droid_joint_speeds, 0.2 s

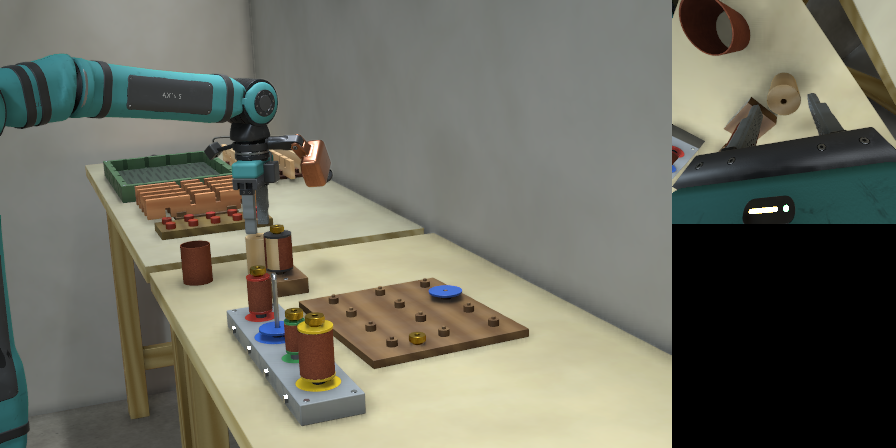R joints -35 -4 104 0 80 59, 515 318 98, 0 0 -100, 41 91 0, 64. Camera 338 -1430 517, 18 95 -24, 98 -19 -5

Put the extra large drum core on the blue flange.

[0.00, 0.01, 0.11, 0.00, -0.11, 0.00, 0.42]
